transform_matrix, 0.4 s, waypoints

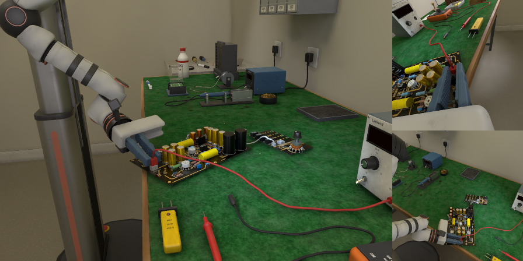R 156 -389 31, 50 -79 -35, -84 -54 0, 16. Camera 167 -1027 328, 14 93 -35, 99 -17 -3
matrix: 0.184 -0.844 0.504 0.156 -0.295 -0.536 -0.791 -0.389 0.938 -0.003 -0.347 0.031; gripper: 0.016

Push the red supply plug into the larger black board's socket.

matrix: 0.187 -0.844 0.502 0.155 -0.300 -0.536 -0.789 -0.388 0.935 -0.003 -0.353 0.032; gripper: 0.031
